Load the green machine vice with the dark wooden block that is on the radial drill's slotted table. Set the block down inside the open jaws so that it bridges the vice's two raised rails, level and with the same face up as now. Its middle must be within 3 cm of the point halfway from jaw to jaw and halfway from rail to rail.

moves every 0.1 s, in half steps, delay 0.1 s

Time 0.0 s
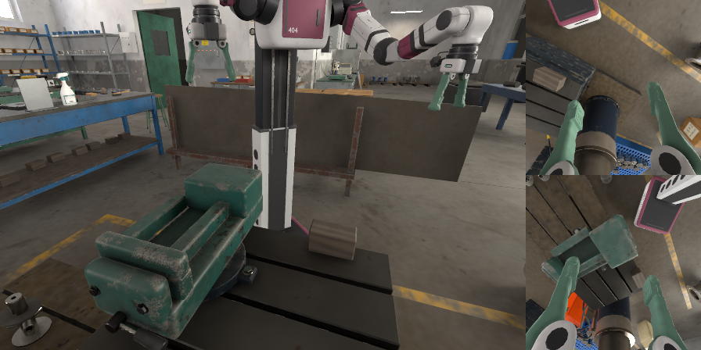C525 R466514431500600500590500543100e428430472 L634533441500600500590500543100e607494493

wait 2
R500500496498500498500
R499502488496500498500
R497504482494500496500e488524503
R497506476492500494500e482538505
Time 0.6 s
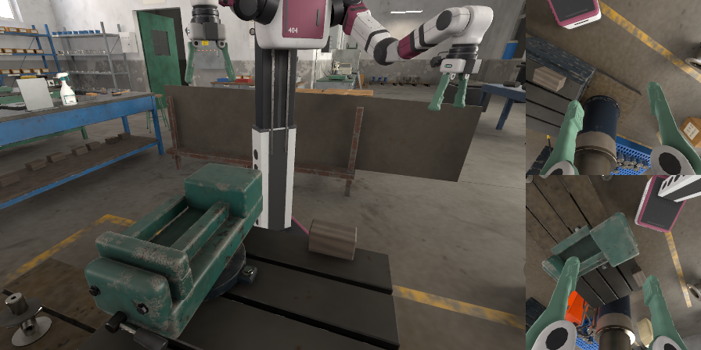C525 R466514430501600498590500543100e428431472 L634533441500600500591500543100e607494493

R496510470490502492500e482544507
R494514466491502490500e482552507
R492516460489502489500e480562509
R490520457489504489500
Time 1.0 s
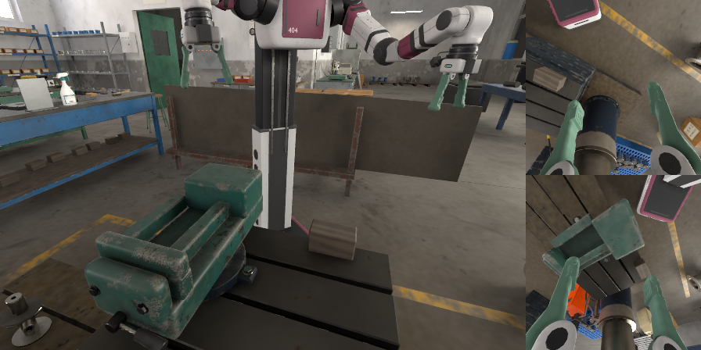C525 R465516423508599491591496542100e424440473 L634533441500600500591500543100e607494493

R488528457489506487500
R488536459489506487500
R488542461489508489500
R492552466491508490500
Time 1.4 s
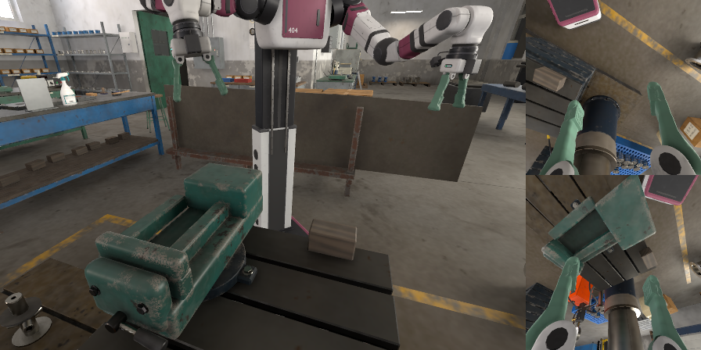C525 R463522414516597484591491539100e421458475 L634533441500600500591500543100e607494493

R495564472493508490500
R503572478497508490500
R515576481496504492500
R531574478494496496500
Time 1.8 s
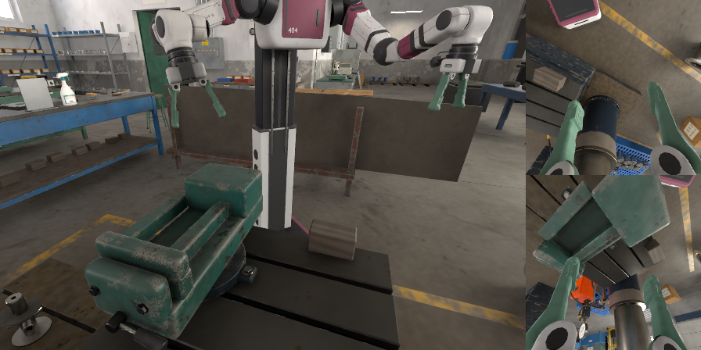C525 R462538407524595479593484534100e425481477 L634533441500600500590500543100e607494493

R550566470490488497500
R570556463488480501500
R588550464486476503500
R602544471488472503500
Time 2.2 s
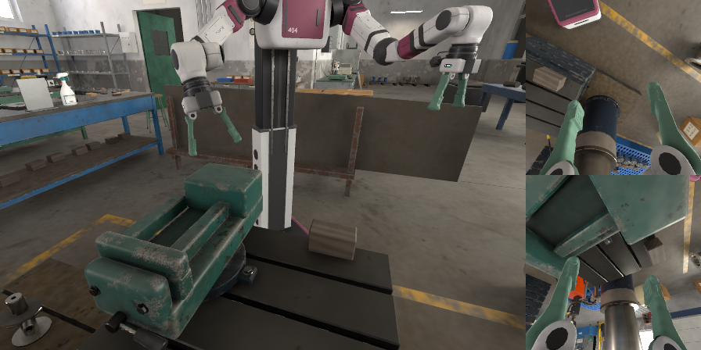C525 R475552401529593475588485546100e440502475 L634533441500600500590500543100e607494493

R611538480490468505500
R621530488492466506500
R624522498494466506500
R624516506496466506500
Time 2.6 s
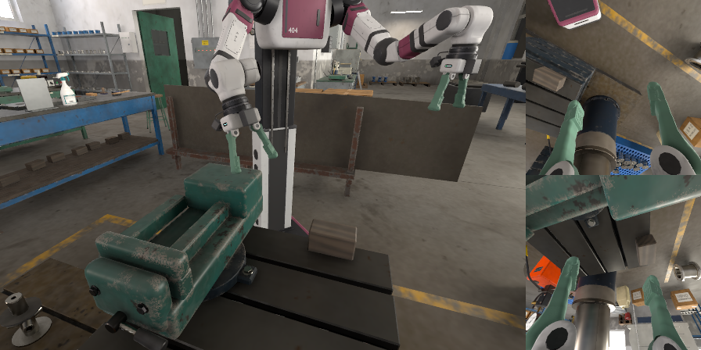C525 R500560397532592477574491567100e465515470 L634533441500600500590500543100e607494493

R622508512496466506500
R615502518496466506500
R605496521498468506500
R593492523498472506500
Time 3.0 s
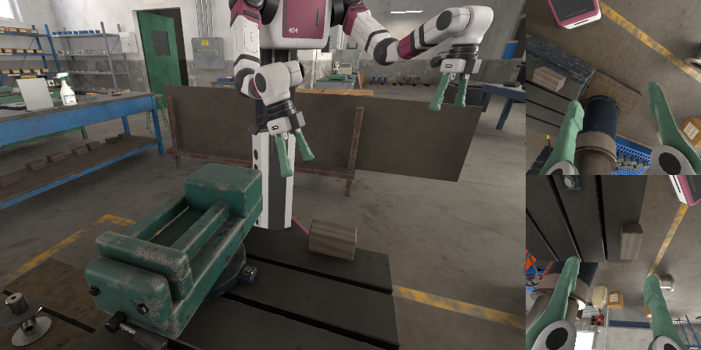C525 R523562399533593482557496582100e488517468 L634533441500600500590500543100e607494493

R581492522498474504500
R567490519498478504500
R549490517498484504500
R533494512498488502500
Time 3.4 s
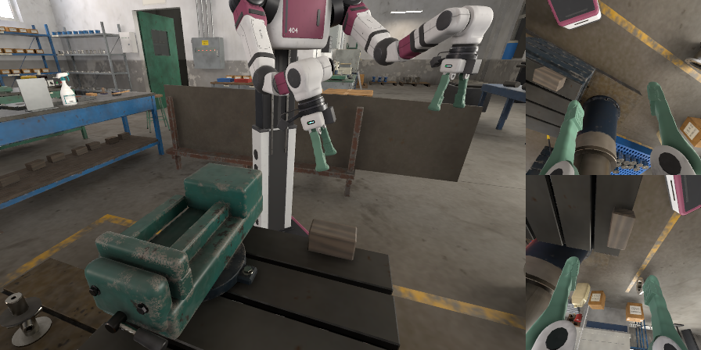C525 R543560404532594488538499593100e503515468 L634533441500600500591500543100e607494493

R520496507
R506498502500498500500
hold
hold
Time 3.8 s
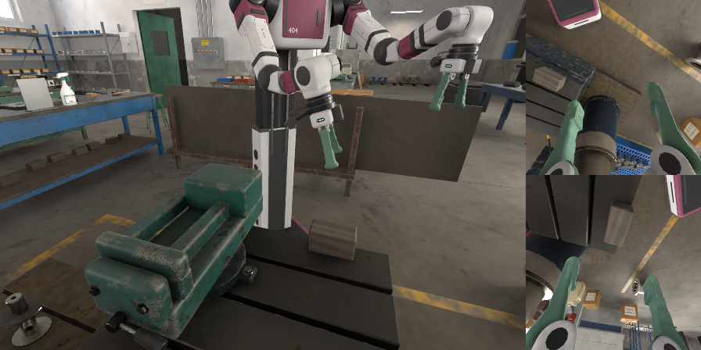C525 R547559405532594488534500594100e507514469 L634533441500600500591500543100e607494493

hold
hold
R500506502 L500506500
R500518502e500516500 L500516500e500516500
R500528500e500532500 L500528500e500532500
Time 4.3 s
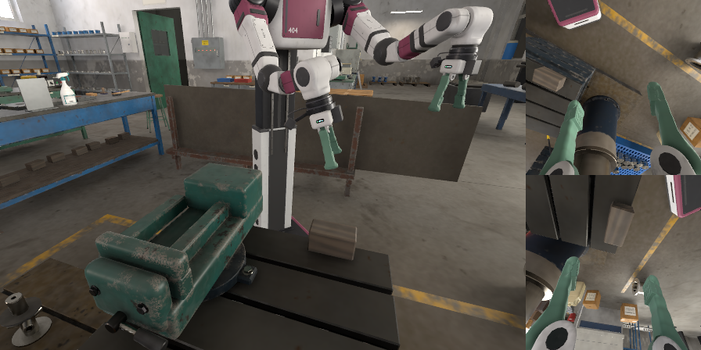C525 R546560406532594488534500594100e507515469 L634534441500600500590500543100e607494493

R500538500e500542498 L500538500e500542500
R500546498e500542500 L500546500e500544500
R500552500e500542500 L500552500e498544502
R500546500e500540500 L500546500e498542500
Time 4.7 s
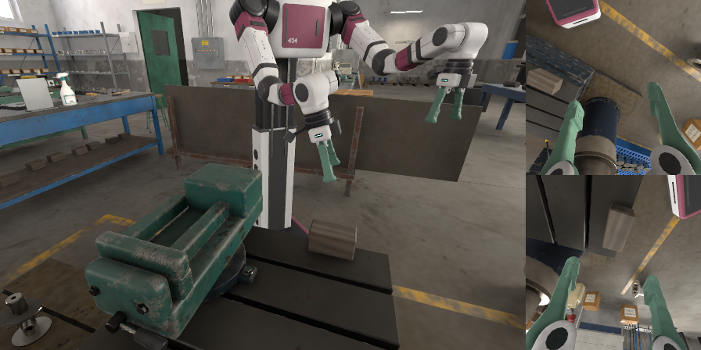C525 R546570405532594489534500594100e507523469 L634544441500600500590500543100e607502493

R500540500e500540500 L500540500e500540500
R500538500e500540500 L500538500e500540500
R500540500e500540500 L500540500e500540500
R500542500e500540500 L500542500e500542500
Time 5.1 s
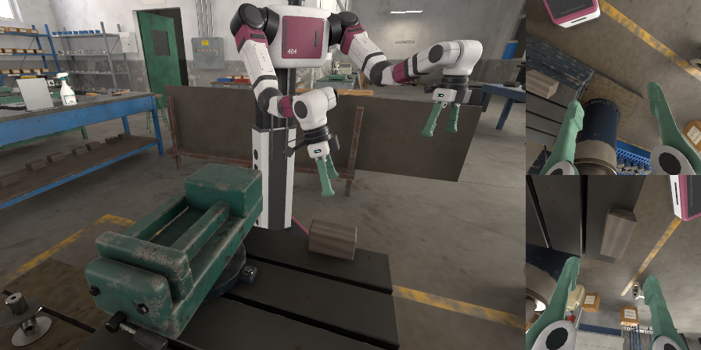C525 R546578405532594488534500594100e507532469 L634552441500600500591500543100e606512494

R500538500e500542500 L500538500e500540500
R500540502e500542500 L500540500e500542500
R500542502e500542500 L500542500e500542500
R500540500e500542500 L498540502e500542500
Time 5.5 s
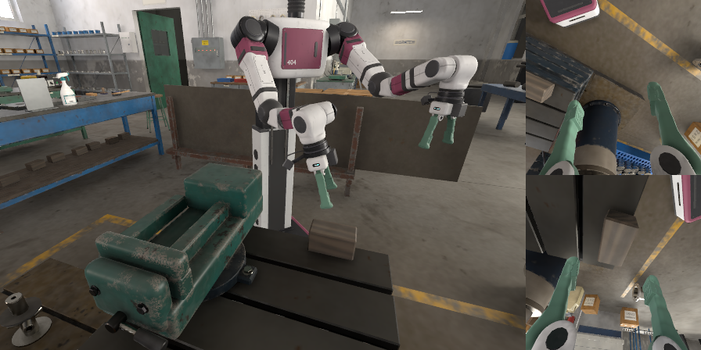C525 R546587405532594488534500594100e507541469 L634561441500600500591500543100e606521494

R500540500e500542500 L498540500e500542500
R500542500e498542500 L500542500e500542500
R500540500e498542500 L500540500e500540500
R500538500e500540500 L500538500e500540500
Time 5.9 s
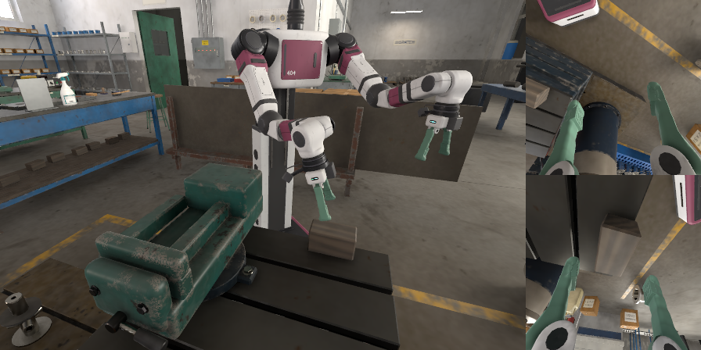C525 R546598405532594488534500594100e507550469 L634572441500600500591500543100e606530494

R500532500e500540498 L500532500e502538500
R500524500e498536498 L500524500e502534498
R500512500 L500512500
hold
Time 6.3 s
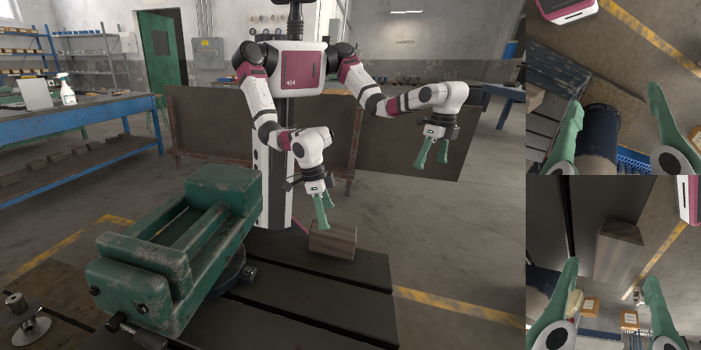C525 R546604405532594488534500594100e507559469 L634578441500600500591500543100e607539493

hold
hold
hold
R500504500
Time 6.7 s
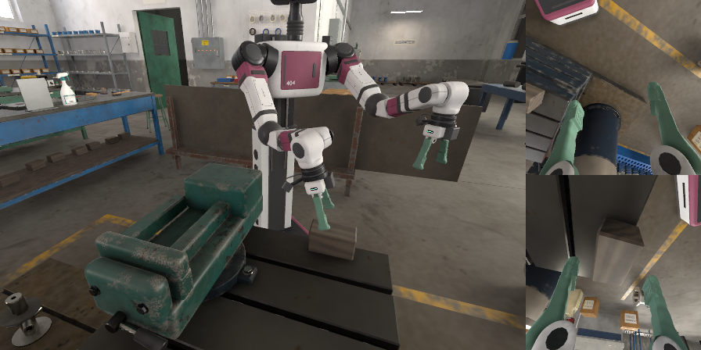C525 R546604405532594488534500594100e507559469 L634578441500600500590500543100e607539493

R502514500
R506524498
R510528499
R510530499
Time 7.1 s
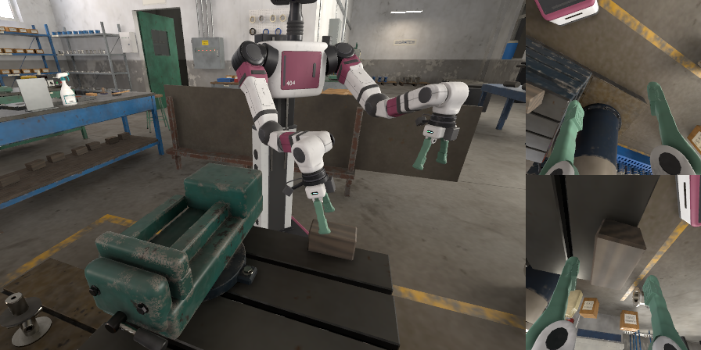C525 R547608405532594489534500594100e508559469 L634578441500600500590500543100e607539493

R510530497
R510532497
R510532497
R510530497
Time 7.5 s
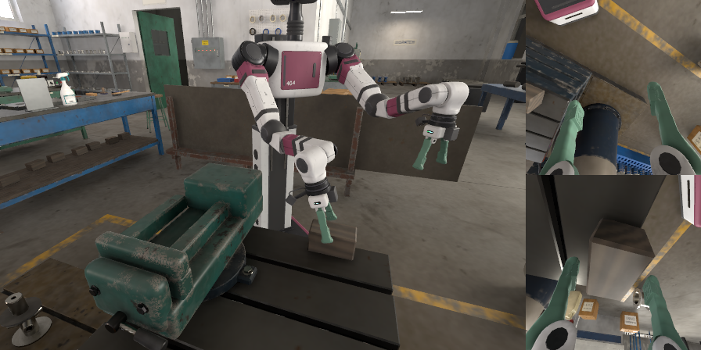C525 R550615404532594489534500594100e509558468 L634578441500600500590500543100e607539493

R512530497500500498500
R510530497
R508526496
R506520498
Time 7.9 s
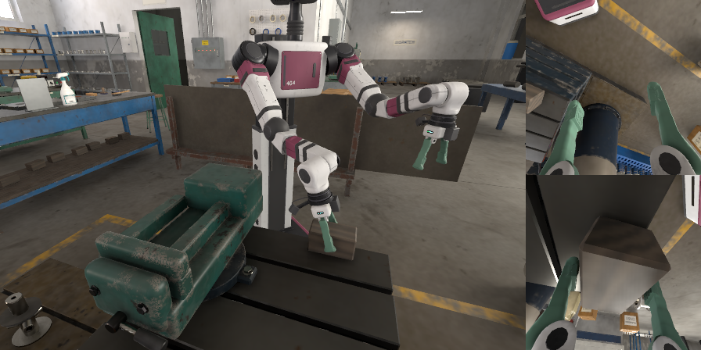C525 R552622404533594489534499594100e512555465 L634578441500600500590500543100e607539493

R504510500
hold
hold
R500500500500500500460
R500500500500500500460
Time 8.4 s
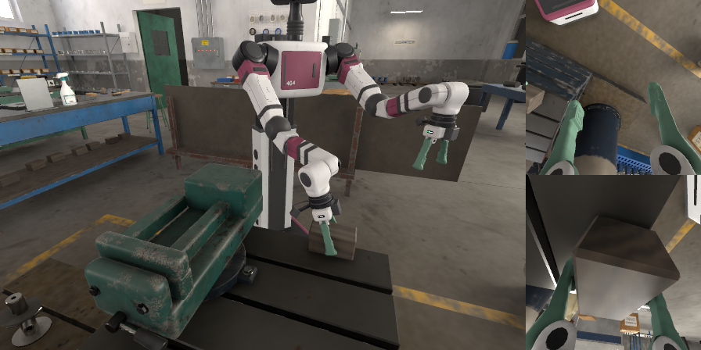C525 R553624403533594489534499594100e513554464 L634578441500600500591500543100e607539493

R500500500500500500460
hold
hold
R498500500500500500460
R500500500500500500460
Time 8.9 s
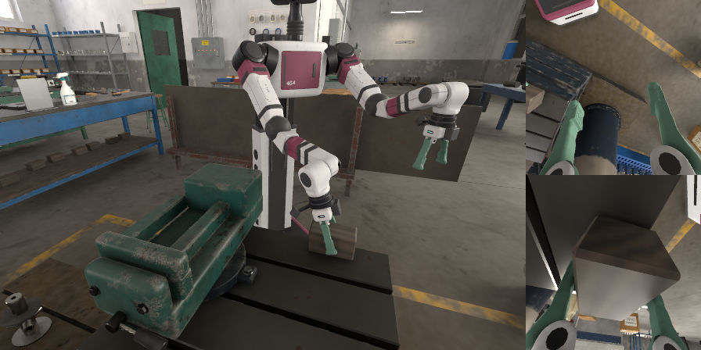C525 R553624403533594489534499594087e513554464 L634578441500600500591500543100e607539493

R500500500500500500490
R500500500500500500490
R500500500500500500490
hold
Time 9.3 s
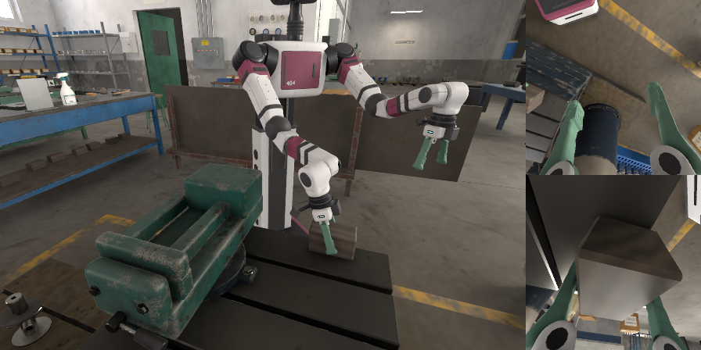C525 R553624403533594489534499594084e513554464 L634578441500600500591500543100e607539493

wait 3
R498482500
R496462500
R494436498
R490414497
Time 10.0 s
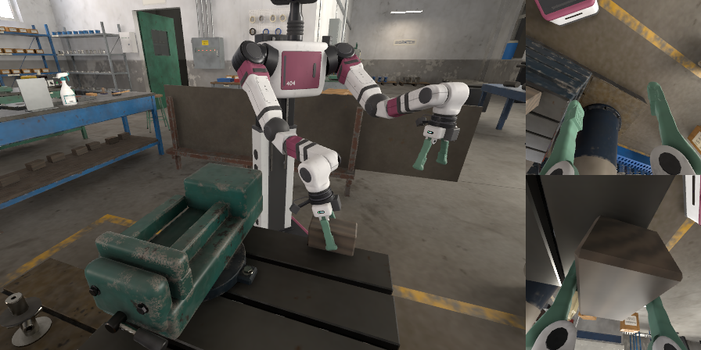C525 R552618403533594489534499594084e512555465 L634578441500600500591500543100e607539493

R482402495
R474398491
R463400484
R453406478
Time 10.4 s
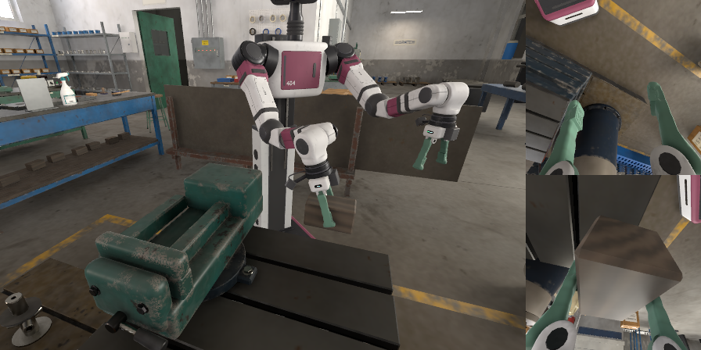C525 R547597402533594488534500594084e508557465 L634578441500600500590500543100e607539493

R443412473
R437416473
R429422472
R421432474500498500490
